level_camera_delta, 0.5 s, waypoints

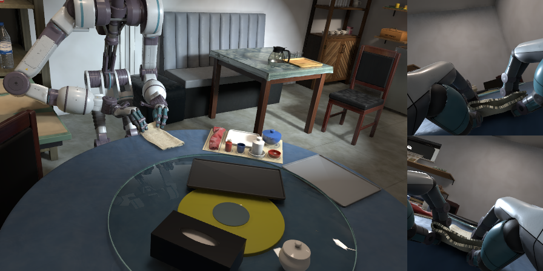R -239 774 1642, 65 66 -37, 41 -72 -56, 5, tips 21 44 153, 30 70 155, 6 69 155. L -168 776 1690, 1 58 -82, -39 75 53, 2, tips 23 -50 151, 30 -73 154, 6 -72 153. Base. Camera 794, 4 43 90, 100 -9 0

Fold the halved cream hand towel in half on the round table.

R499501500500500500495t500509498i500490498m500492498 L500500501500500500498t501490496i499509498m500504499 B500500500
